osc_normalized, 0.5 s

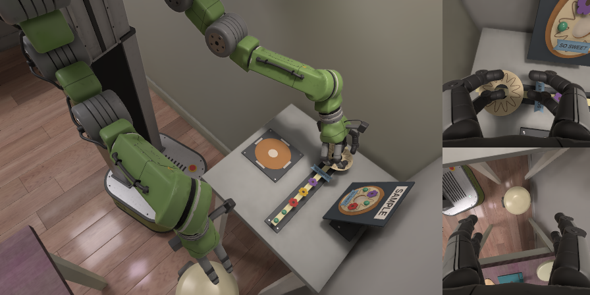R 509 -310 135, 10 5 -99, 93 -37 7, 126, tips 18 -74 147, 18 74 147, -18 74 147, -18 -74 147. L 718 138 79, 61 -10 -79, -15 -99 1, 36, tips 18 26 130, 18 -26 130, -18 -26 130, -18 26 130. Base. Camera 596 -430 775, -25 48 -84, 85 53 5

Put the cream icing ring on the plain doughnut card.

[0.000, 0.000, 0.000, 0.000, 0.000, 0.000, -1.00, 0.000, 0.000, 0.000, 0.000, 0.000, 0.000, 0.000, 0.000, 0.000, 0.000, 0.000, 0.000, 0.030, -0.001, -0.142, 0.009, 0.042, 0.033, 0.39, 0.000, 0.023, 0.013, 0.000, -0.028, 0.013, 0.000, -0.028, 0.013, 0.000, 0.028, 0.013, 0.000, 0.000, 0.000]
